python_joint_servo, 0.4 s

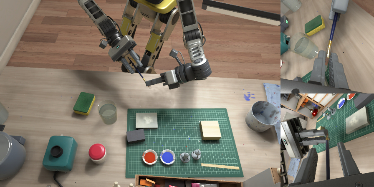R joints 71 -13 -88 60 -96 16 -148, 462 326 156, 21 92 -34, 63 -39 -67, 36. L joints 20 36 29 80 82 -100 65, 473 409 134, 50 -70 -50, -75 -7 -65, 8. Torso joints 331. Camera 892 708 832, -42 -35 -83, -64 77 0
right.servo_j([1.247, -0.232, -1.543, 1.046, -1.678, 0.288, -2.575])
right.gripper.move(0.036)
left.servo_j([0.348, 0.635, 0.502, 1.402, 1.439, -1.744, 1.134])
left.gripper.move(0.008)
torso.move(0.331)

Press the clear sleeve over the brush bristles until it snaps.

right.servo_j([1.256, -0.214, -1.553, 1.077, -1.717, 0.283, -2.521])
left.servo_j([0.355, 0.639, 0.498, 1.388, 1.440, -1.746, 1.127])
left.gripper.move(0.005)
